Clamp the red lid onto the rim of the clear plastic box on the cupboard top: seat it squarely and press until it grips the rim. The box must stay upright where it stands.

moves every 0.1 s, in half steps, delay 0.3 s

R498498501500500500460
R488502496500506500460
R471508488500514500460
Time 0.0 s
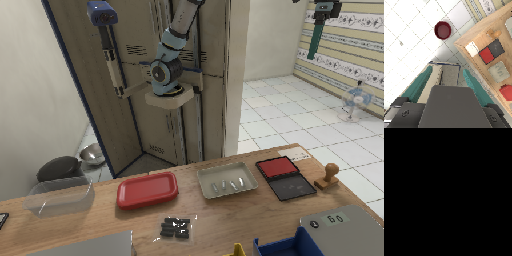C533 R594545418500600500446500416080e509477449

R452514478500522500460
R436518469500530500465
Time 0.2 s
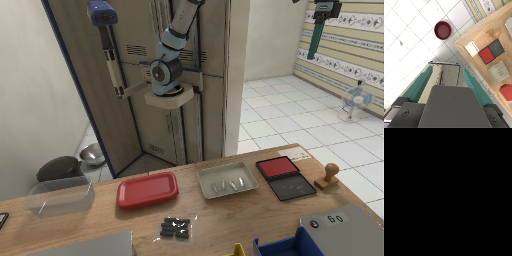C533 R593545418500600500446500416073e509477449

R426520467500536500500
R424522466500538500500
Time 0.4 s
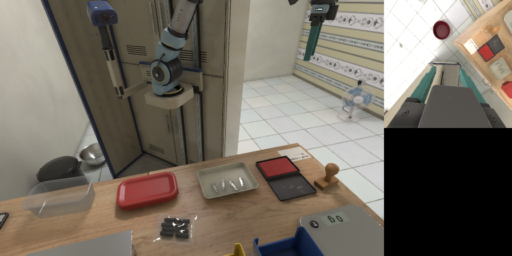C533 R589546416500600500440500420055e507476449

R426522465500536500500
R426522467500536500500
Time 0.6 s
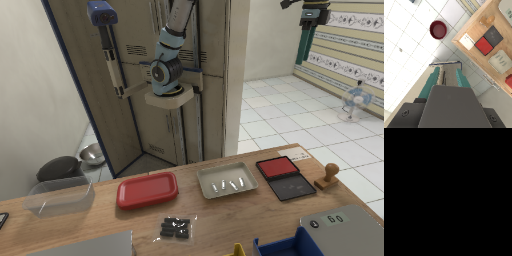C533 R582549412500600500431500428037e503474450

R426522467500536500500
R426522465500536500500
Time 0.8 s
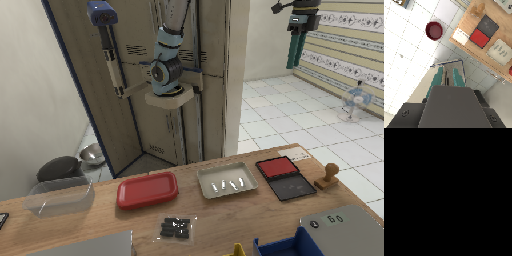C533 R574551409500600500421500439025e497472451

R426522465500536500500
R426522467500536500500
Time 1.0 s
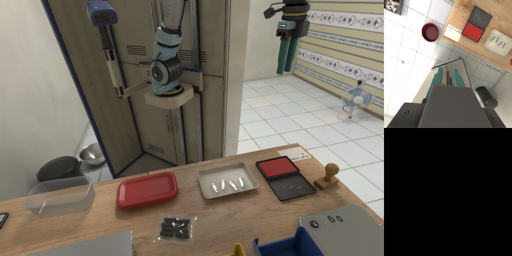C533 R566554405500600500413500450025e493470452

R426522467500536500500
R426522467500536500500
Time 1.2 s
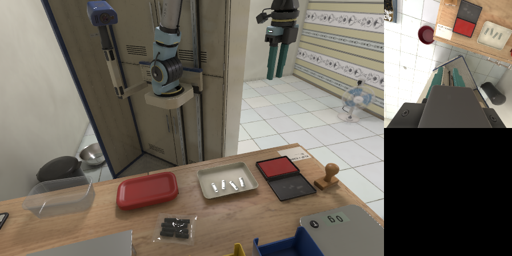C533 R558557401500600500407500463025e489469453

R426522467501536502500
R426522467499536503500
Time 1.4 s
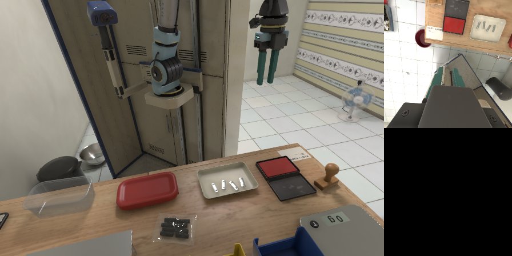C533 R550559397500600501403501476025e486468454

R426522465498536501500
R426522465500536500500
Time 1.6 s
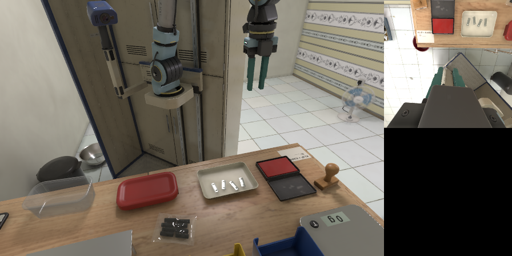C533 R542562394501600501401501490025e483467454

R426522467500536500500
R426522467500536500500
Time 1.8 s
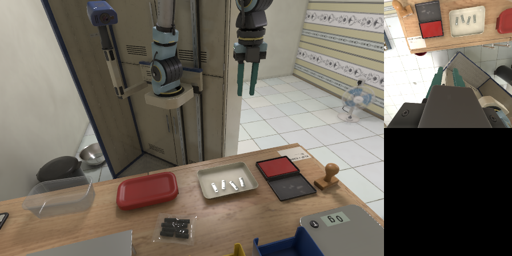C533 R534564390500600500400500504025e481467454

R426522467500536500500
R426524467500536500500
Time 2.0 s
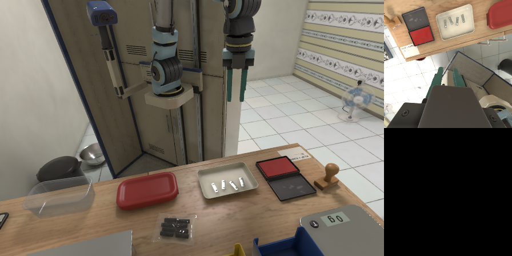C533 R525567386500600501402500518025e480467454

R426524467498536501500
R426524467498536501500
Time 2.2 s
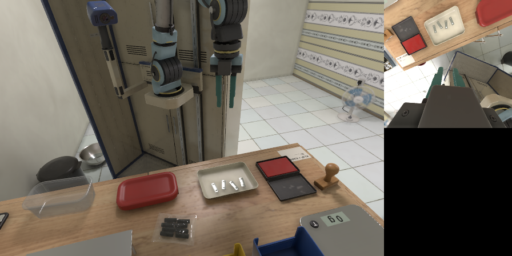C533 R517570382500600501405500531025e478467453

R426524467501536502500
R428528466501536502500
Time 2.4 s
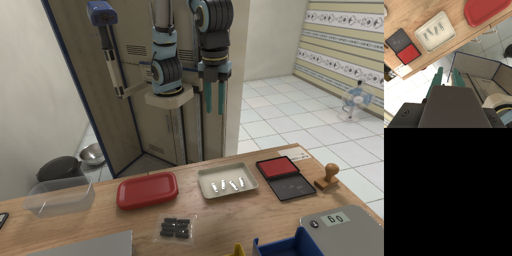C533 R509572379501600500410500544025e477467452

R431530467500536500500
R429532468500534500500
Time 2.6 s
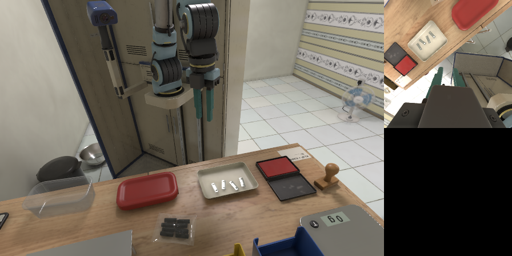C533 R501575375500600500417500556025e477467450

R429534468498536501500
R432538469498536501500
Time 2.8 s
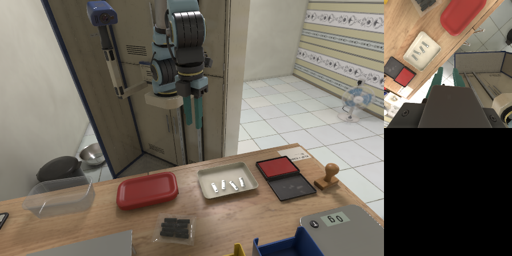C533 R494579371500600501426500567025e477468447

R435542472500536500500
R439546471500536500500
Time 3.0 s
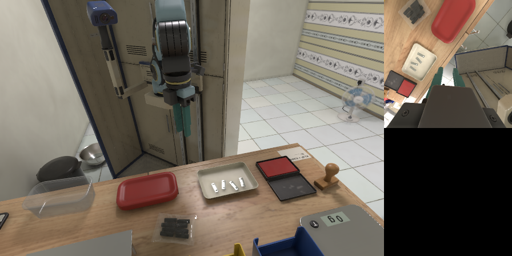C533 R486582368500600501435500576025e477469443

R444548473498534501500
R451546479498530501500
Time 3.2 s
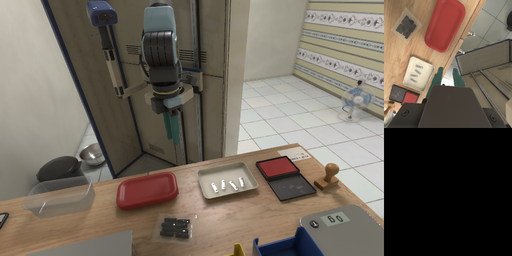C533 R478587364500600500447500585025e478470439

R461542483500526500500
R473534487500520500500
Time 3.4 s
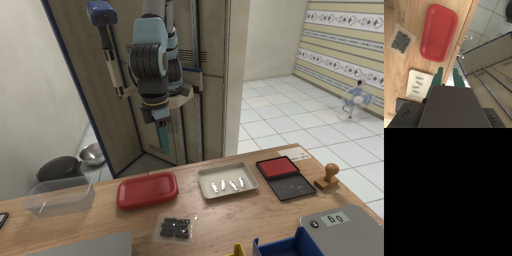C533 R472592361500600500459500591025e478473433

R484524491498514501500
R490514496498508501500
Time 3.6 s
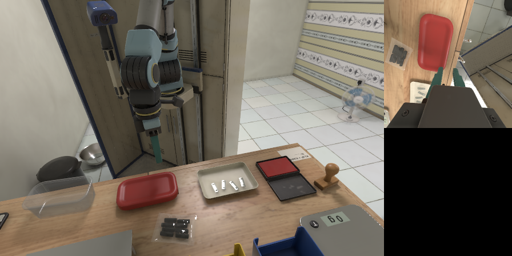C533 R467598359500600500469500595025e478475428

R495508498500504500500
R498502501500502500500
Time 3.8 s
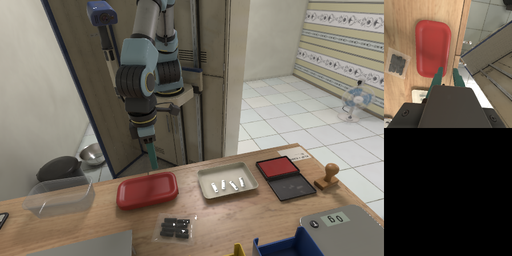C533 R464601357500600500476500597025e478477424

hold
hold
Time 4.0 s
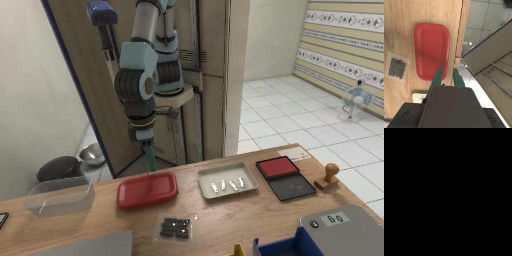C533 R463603357500600500478500598025e479478422

hold
hold
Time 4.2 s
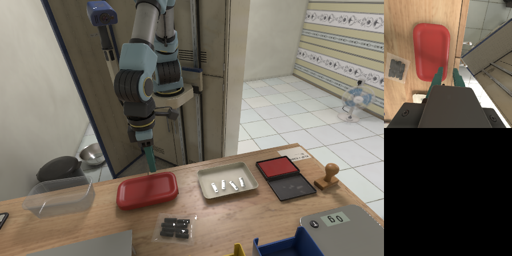C533 R463603357500600500479500598025e479478422

hold
hold
R500496500
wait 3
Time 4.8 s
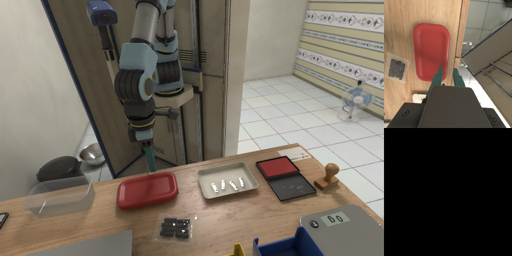C533 R463603357500600500479500598025e479478422

R498502501
R497504499
R497506497
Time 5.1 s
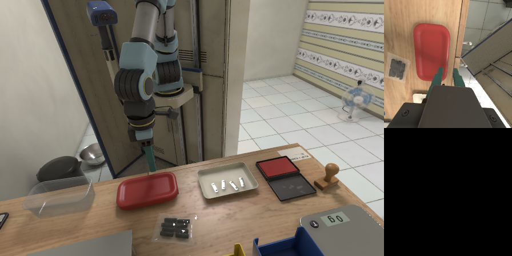C533 R463603357500600500479500598025e479478422

R496508495
R496508495
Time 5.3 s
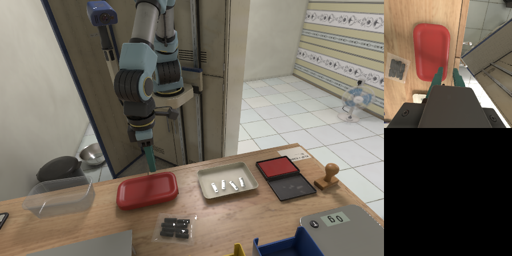C533 R463603357500600500479500598025e479478422

R496506495
R498506494
